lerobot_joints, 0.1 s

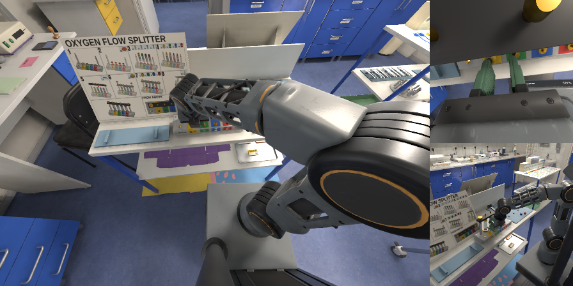R joints -44 -6 120 -16 50 47, 360 232 80, 35 4 -94, 10 -100 0, 27. Torso joints 302. Base. Camera 8 166 495, 52 -1 -86, -1 -100 0
{"j1.pos": -43.9, "j2.pos": -6.1, "j3.pos": 120.4, "j4.pos": -16.3, "j5.pos": 50.4, "j6.pos": 47.0, "grip.pos": 29, "t1.pos": 302.5, "forward.pos": 0.0, "left.pos": 0.0, "turn_left.pos": 0.0}

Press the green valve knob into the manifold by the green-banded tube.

{"j1.pos": -36.5, "j2.pos": -12.3, "j3.pos": 124.8, "j4.pos": -13.5, "j5.pos": 50.5, "j6.pos": 37.9, "grip.pos": 35, "t1.pos": 302.5, "forward.pos": 0.0, "left.pos": 0.0, "turn_left.pos": 0.0}
